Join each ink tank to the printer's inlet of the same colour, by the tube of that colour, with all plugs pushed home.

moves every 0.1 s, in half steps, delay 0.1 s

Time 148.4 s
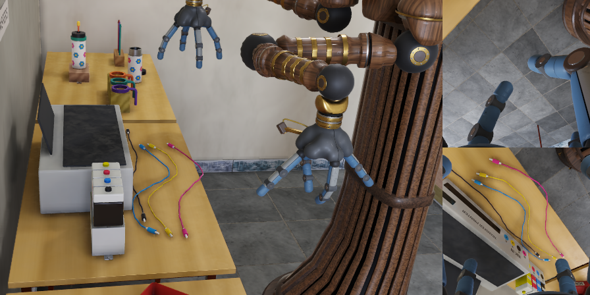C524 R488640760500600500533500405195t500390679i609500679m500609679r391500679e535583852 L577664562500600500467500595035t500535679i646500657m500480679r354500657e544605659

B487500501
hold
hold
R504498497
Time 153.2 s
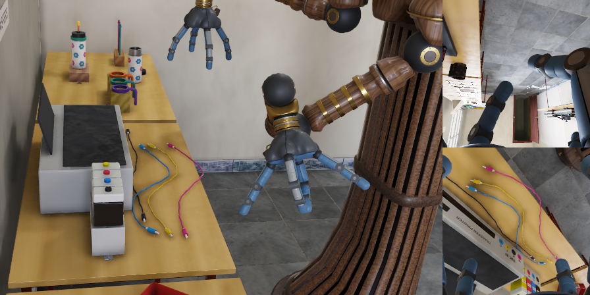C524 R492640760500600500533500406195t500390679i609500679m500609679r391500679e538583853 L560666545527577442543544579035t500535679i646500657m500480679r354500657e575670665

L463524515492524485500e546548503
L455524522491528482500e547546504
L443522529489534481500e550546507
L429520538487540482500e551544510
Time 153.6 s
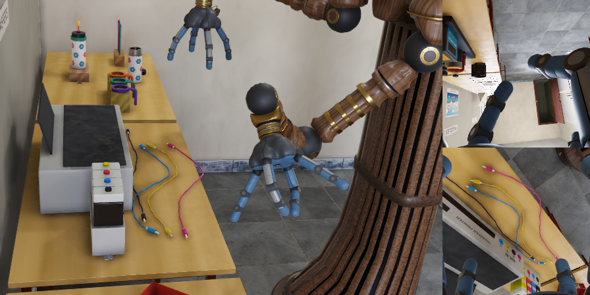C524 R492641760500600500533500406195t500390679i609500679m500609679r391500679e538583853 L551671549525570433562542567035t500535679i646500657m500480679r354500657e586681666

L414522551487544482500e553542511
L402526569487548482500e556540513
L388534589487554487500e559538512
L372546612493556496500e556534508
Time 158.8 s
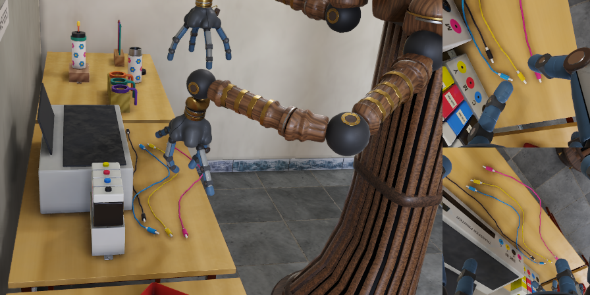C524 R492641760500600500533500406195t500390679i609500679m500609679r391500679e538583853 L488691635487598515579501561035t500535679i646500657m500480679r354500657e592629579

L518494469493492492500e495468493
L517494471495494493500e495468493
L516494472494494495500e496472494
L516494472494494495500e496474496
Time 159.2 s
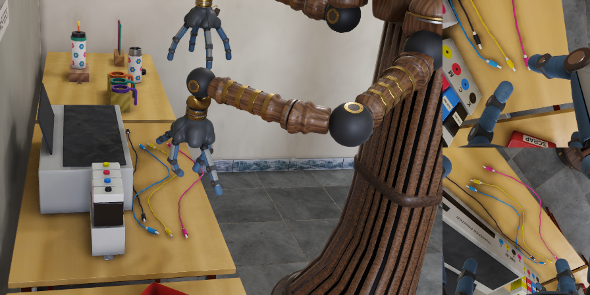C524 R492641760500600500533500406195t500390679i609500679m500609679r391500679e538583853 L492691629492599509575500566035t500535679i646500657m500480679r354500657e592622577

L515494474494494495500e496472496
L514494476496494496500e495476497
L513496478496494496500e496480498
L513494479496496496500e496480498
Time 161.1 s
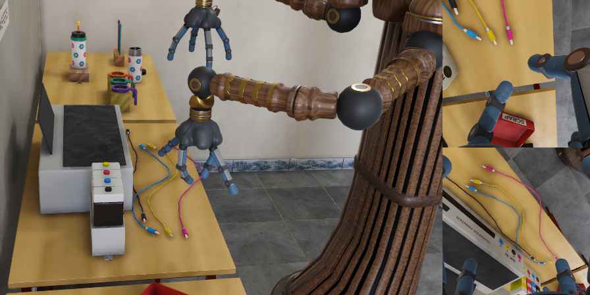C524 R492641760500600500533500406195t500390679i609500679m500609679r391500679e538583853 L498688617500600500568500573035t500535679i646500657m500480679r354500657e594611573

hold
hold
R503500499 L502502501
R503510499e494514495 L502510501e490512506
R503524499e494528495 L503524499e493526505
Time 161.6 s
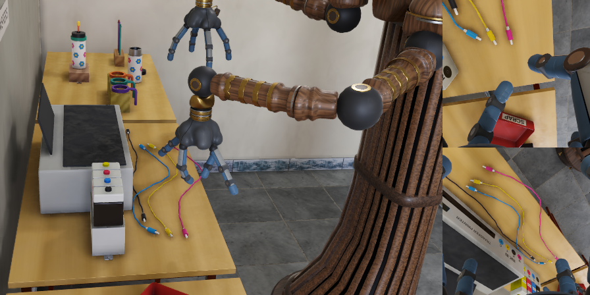C524 R492642760500600500533500406195t500390679i609500679m500609679r391500679e538584853 L498690617500600500569500573035t500535679i646500657m500480679r354500657e593612573

R503536499e496538496 L503536499e493538505
R503546499e496546496 L503546499500500500500e493548505
R504548500e496550496 L503550499e493552505
R504544500e496548496 L503544499e495548506
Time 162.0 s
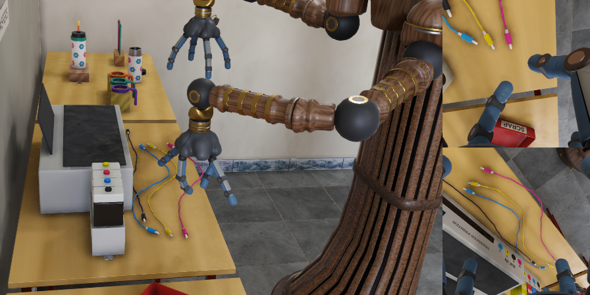C524 R492653760500600500533500406195t500390679i609500679m500609679r391500679e538594853 L498701617500600500569500573035t500535679i646500657m500480679r354500657e593621573

R503532499e494538495 L503532499e494538504
R503532499e495538493 L503534499e494538504
R503538499e494544495 L504540500e494544504
R503542499e494546495 L503542499e493546505
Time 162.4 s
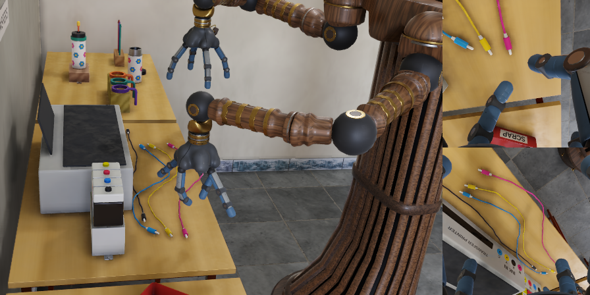C524 R492661761500600500533500406195t500390679i609500679m500609679r391500679e538603853 L498709617500600500569500573035t500535679i646500657m500480679r354500657e593630573

R503538499e494542495 L501538498e493542505
R503536499e494540495 L502536501e493540505
R503530499e496536496 L504532500e494538504
R504522500e496530494 L503522499e495532502
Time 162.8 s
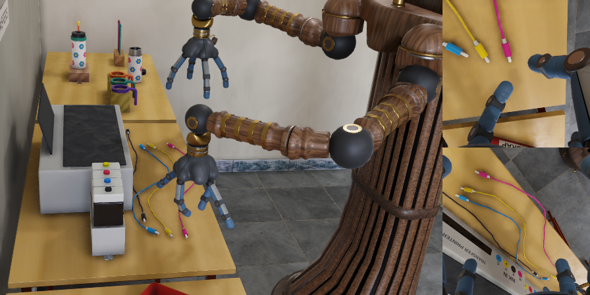C524 R492670760500600500533500406195t500390679i609500679m500609679r391500679e538611853 L498718617500600500569500573035t500535679i646500657m500480679r354500657e593639573

hold
L503498499
hold
hold
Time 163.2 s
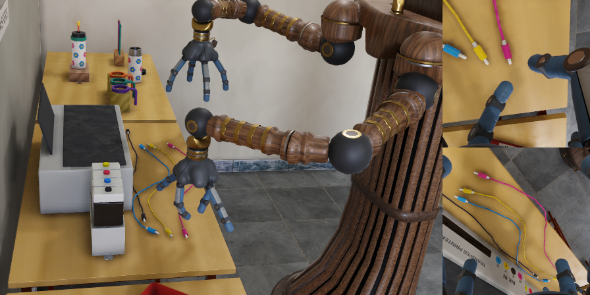C524 R492670761500600500533500406195t500390679i609500679m500609679r391500679e538613853 L498718617500600500569500573035t500535679i646500657m500480679r354500657e593640573

hold
R502502492498502499500t500503500i498500500m500498500r502500500 L494502499t500508496m500499491
R502506483495506497500t500508500i492500500m500492500r508500500 L484504501t500503490m500497484
R502512470487512495500t500512500i488500500m500488500r512500500 L466506501t500498486
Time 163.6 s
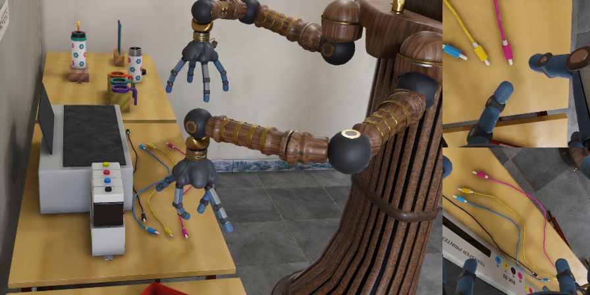C524 R492671759501600498531498405193t500394679i606500679m500606679r394500679e538614853 L496719617500600500569500573038t500539675i646500657m500481671r354500657e592641574

R504516457481516493500t500510500i489500500m500489500r511500500 L451510500500498500500t500493488
R502522447478520491500t500508500i489500500m500489500r511500500 L437512500t500490493
R503526441476522490500t500505500i489500500m500489500r511500500e487550487 L431514499e441502555
R505526437474524489500t500505500i489500500m500489500r511500500e488552487 L436512499499498502500t500495499e445500555
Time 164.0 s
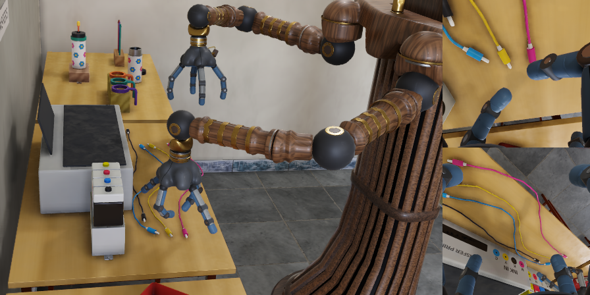C524 R492677745507598479513478403163t500407679i590500679m500590679r410500679e536624851 L480722617501600501568499574031t500528663i646500657m500477663r354500657e581642584

R505524437474524489500t500506500i489500500m500489500r511500500e492558489 L445508499t500495500e452502552
R505524437473524491500t500507500i489500500m500489500r511500500e495564488 L462506499t500502499i499500501m500502498r501500501
R505524437473524491500t500508500i489500500m500489500r511500500e498566490 L480502499t500500498i496500503m500506496r504500503
R506526436473524491500t500508500i489500500m500489500r511500500e501570489 L494500499t500499499i499500500m500501499r501500500
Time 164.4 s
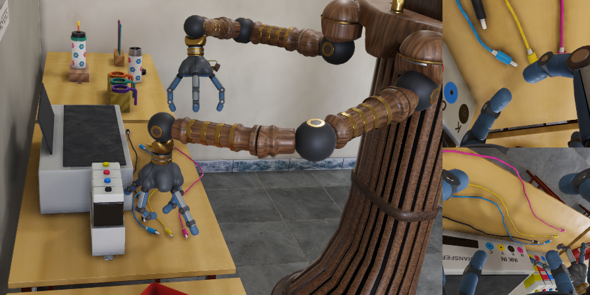C524 R492682732509592462495462408144t500414679i578500679m500578679r422500679e535637850 L473723617501600500567499574029t500527662i645500659m500479662r355500659e574642591

R506526436474524489500t500509500i489500500m500489500r511500500e502570487 L501500498t500493498i498500502m500505497r502500502
R506526436474522489500t500509500i488500500m500488500r512500500e505570487 Lt500490496i494500505m500509494r506500505
R505526437473524491500t500509500i488500500m500488500r512500500e509572487 Lt500489493i492500506m500514490r508500506
R505526437473524491500t500509500i488500500m500488500r512500500e512574486 Lt500502503i503500497m500494504r497500497
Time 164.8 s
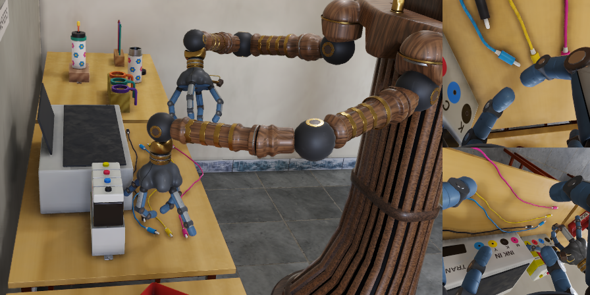C524 R493688716507580441473445421117t500427679i563500679m500563679r437500679e536651848 L472724617500600500567500574006t500516657i637500664m500490654r363500664e574642591

R505526437473524491500t500511500i488500500m500488500r512500500e513576482 Li507500494
R506526436473524491500t500512500i487500500m500487500r513500500e517578479
R507526437473524491500t500512500i487500500m500487500r513500500e520578479
R507528437473524491500t500512500i489500500m500489500r511500500e522578475
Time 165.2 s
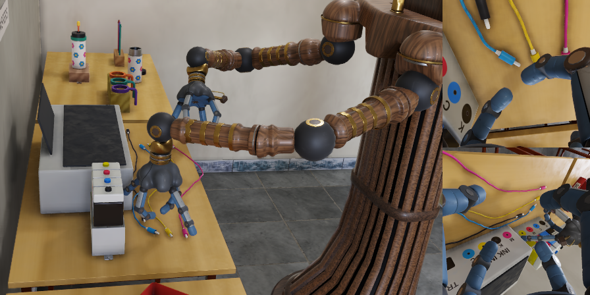C524 R493694701501567425455434440087t500441679i548500679m500548679r452500679e540668844 L472724617500600500567500574025t500522663i645500658m500478663r354500658e574642591

R506528436474524489500t500513500i494500500m500494500r506500500
R506526436474524489500t500513499i496500499m500496499r504500499
R506526436475526492500t500503499i494500498m500494498r506500498
R507528437475526492500t500509497i483500494m500483494r517500494 L503498499
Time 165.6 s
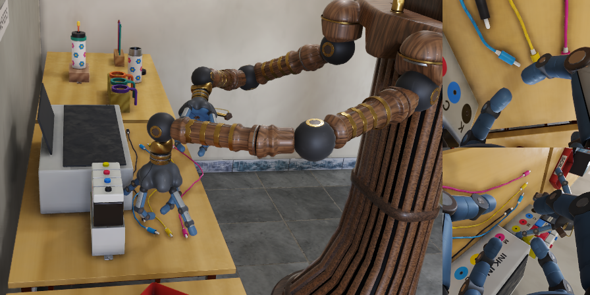C524 R493700686491552415440429463069t500453678i541500678m500541678r459500678e546685837 L472724617500600500567500574025t500523663i645500658m500478663r354500657e574642591

R507528437473524491500t500504500i500500501m500500501r500500501
R507528437473524491500t500509498i492500497m500492497r508500497e548586446
R506526436475524492500t500500502i509500503m500509503r491500503e550584440
R506526443478522491500t500499501e555582436
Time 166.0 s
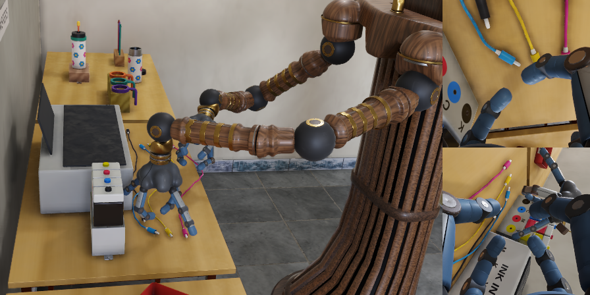C524 R494706672479535409430430488059t500459678i537500677m500537677r463500677e557704826 L472724617500600500567500574025t500523663i645500658m500478663r354500657e574642591

R505522451479520492500e554572438
R504514466487516495500e539550453
R505508480492510498500e525530468
R504502491e511516483
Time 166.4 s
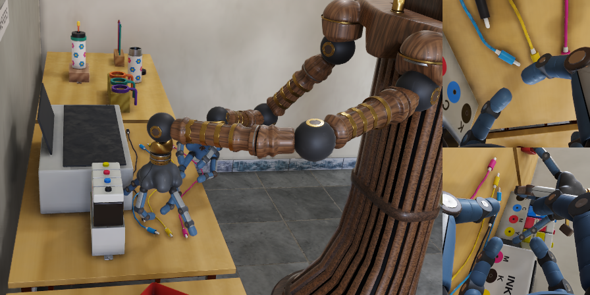C524 R494708665472528408427432502065t500458679i543500679m500543679r457500679e566716816 L473724616500600500567500574025t500523663i645500658m500478663r354500657e574642591

R501500498
R502500501500500500500
hold
hold
hold
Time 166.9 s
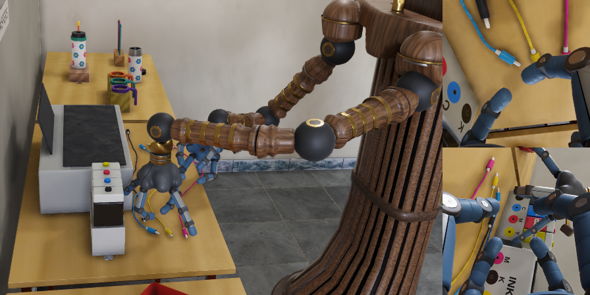C524 R494709665472528408427432502065t500458679i543500679m500543679r457500679e567717816 L473724616500600500567500574025t500523663i645500658m500478663r354500657e574642591

R504496502
hold
hold
hold
L501508503
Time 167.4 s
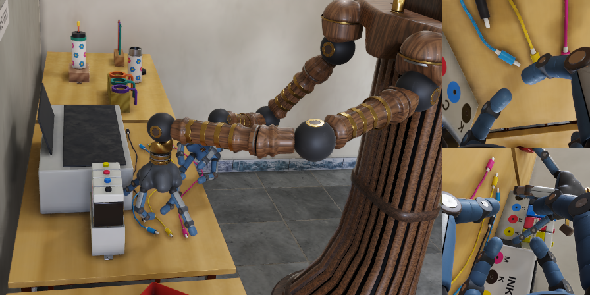C524 R494708665472528408427432502065t500458679i543500679m500543679r457500679e567717816 L472724616500600500567500574025t500523663i645500658m500478663r354500657e574642591

L498522504
L496542504500502500500
L493556505500504500500
L494556504
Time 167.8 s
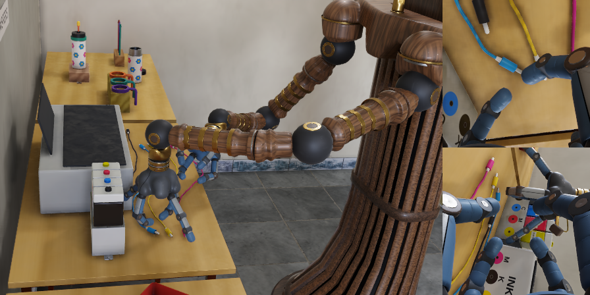C524 R494708665472528408427432502065t500458679i543500679m500543679r457500679e567717816 L471732617501600501568499573025t500523663i646500658m500478663r354500657e572647595

L498548504499502502500e489520521
R504498500 L501530503
L502514501
hold
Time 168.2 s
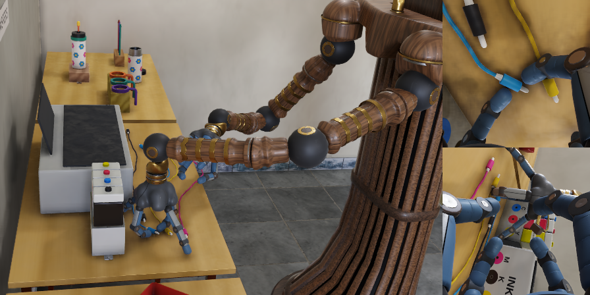C524 R494708665472528408427432502065t500458679i543500679m500543679r457500679e567716816 L470740618500600500569500572025t500522663i646500658m500478663r354500657e571650597

hold
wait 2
Lt500498500m500502500
Lt500495500m500504500
hold
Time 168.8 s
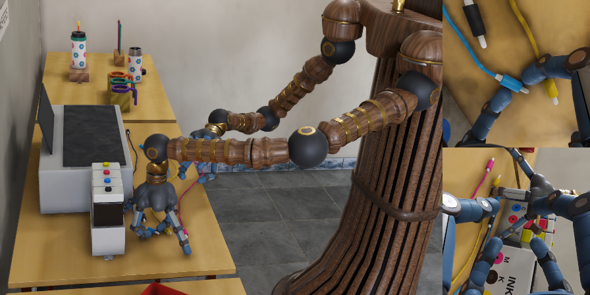C524 R494708665472528408427432502065t500458679i543500679m500543679r457500679e567716816 L470740618500600500569500572021t500520662i646500658m500479662r354500657e571650597

L504502500t500496501m500504501
Lt500496501m500504501
Lt500496501m500504501
Lt500495500m500505500
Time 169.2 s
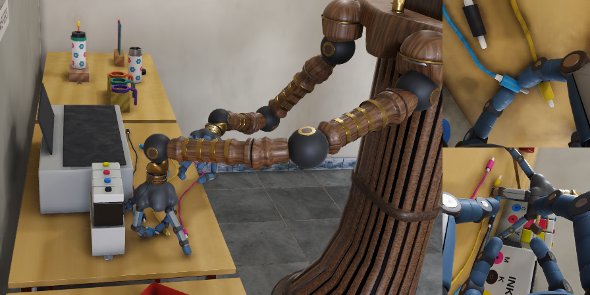C524 R494708665472528408427432502065t500458679i543500679m500543679r457500679e567716816 L470740618500600500569500572011t500515663i646500658m500484663r354500657e571650597

Lt500499499m500503498r501500501
Lt500496497i495500504m500506496r505500504
Lt500494496i492500506m500509494r508500506
Li492500506r508500506
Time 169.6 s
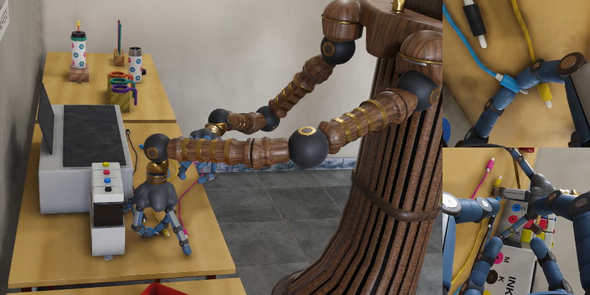C524 R494708665472528408427432502065t500458679i543500679m500543679r457500679e567716816 L470740618500600500569500572009t500514662i643500659m500485662r357500660e571650597

L504500500i492500506r508500506
L504494500i492500506r508500506
L506486496
L510476494i492500505r508500505
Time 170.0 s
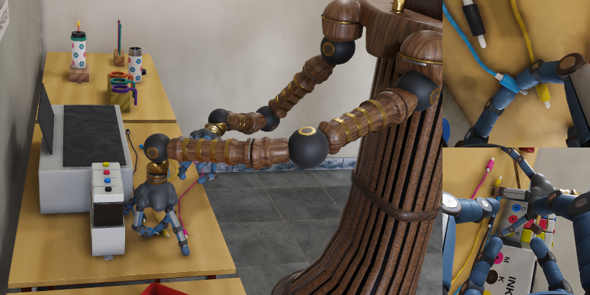C524 R494708665472528408427432502065t500458679i543500679m500543679r457500679e567716816 L470739618500600500569500572009t500513663i635500666m500485663r364500665e572650596

L513464491500504500500i492500505r508500505
L516458490500508500500i492500505r508500505
L517462493500516500500i492500505r508500505
L516472499500524500500i491500504r508500504
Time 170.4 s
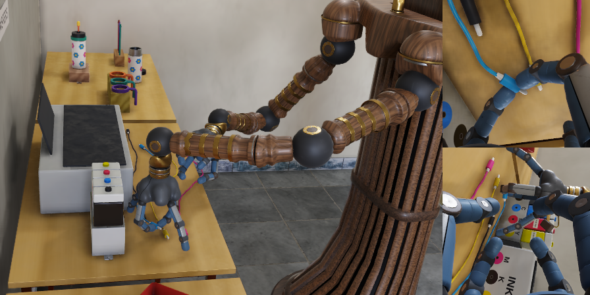C524 R494708665472528408427432502065t500458679i543500679m500543679r457500679e567716816 L473732615500600500572500569009t500513663i626500672m501485663r374500672e575646591

L513482502500530500500i491500504r508500504e500488496
L510488507501534498500r507500504
L509488509501534498500
L509488509500534500500
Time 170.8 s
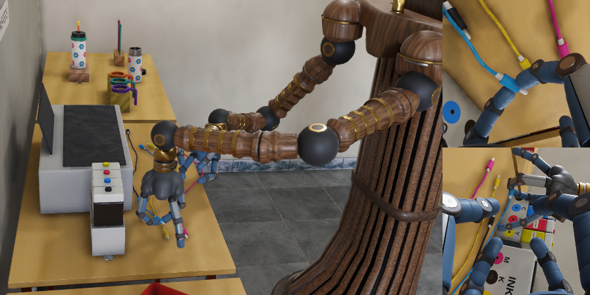C524 R494708665472528408427432502065t500458679i543500679m500543679r457500679e567717816 L475729616500600500587500550009t500513663i616500676m500485663r383500676e576644589

L510488507500536500500
L511488505500536500500
L510490507500534500500e497490501
L510490507500534500500
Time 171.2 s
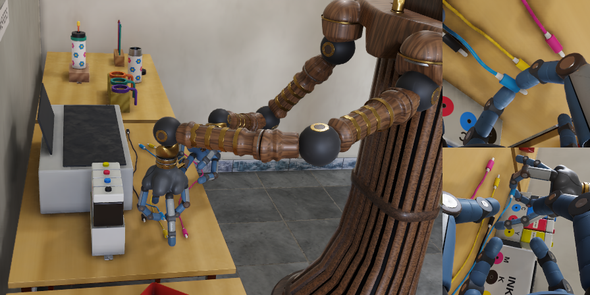C524 R494708665472528408427432502065t500458679i543500679m500543679r457500679e567717816 L477726618500600500597500524009t500513663i616500676m500485663r384500677e577642588

L510488507500534500500
L511488510500534500500
L509490509500536500500
L510490507501536498500
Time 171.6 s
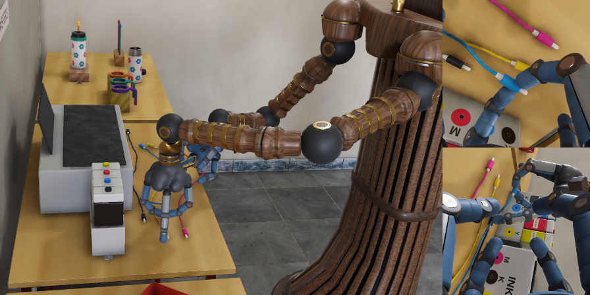C524 R494708665472528408427432502065t500458679i543500679m500543679r457500679e567717816 L479724619500600500600500497009t500513663i616500676m500485663r384500677e578641587

L510490507501530498500e499492502
L508490506500526500500
L504492504500518500500
L505496503500510500500
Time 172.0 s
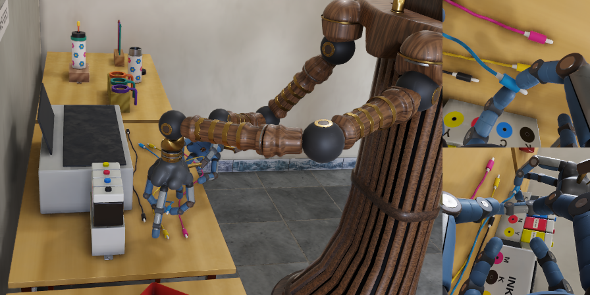C524 R494708665472528408427432502065t500458679i543500679m500543679r457500679e567717816 L480722621500600500597500474009t500513663i616500676m500485663r384500677e578640586

L504498502
L502498501500502500500
hold
hold
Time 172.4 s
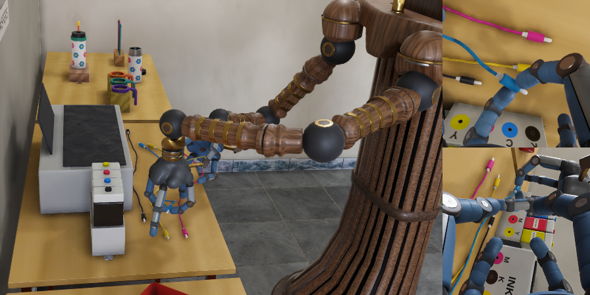C524 R494708665472528408427432502065t500458679i543500679m500543679r457500679e567717816 L480722621500600500596500471009t500513663i616500676m500485663r384500677e578640586

hold
hold
R494504486t500505500i495500500m500495500r505500500
R486512466
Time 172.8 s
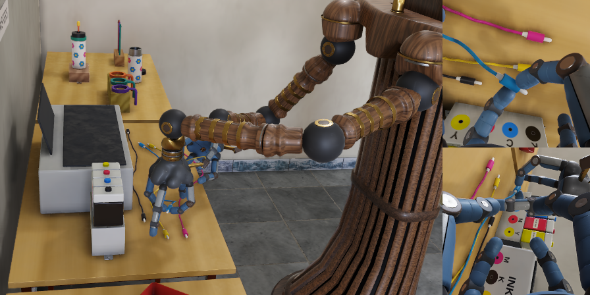C524 R494709664472528408427432502064t500458679i542500679m500542679r458500679e566716815 L480722621500600500596500471009t500513663i616500676m500485663r384500677e578640586

R477522439i495500500m500495500r505500500
R471526416t500505500i495500500m500495500r505500500
R472528405i495500500m500495500r505500500
R473528406t500505500i495500500m500495500r505500500e452486422
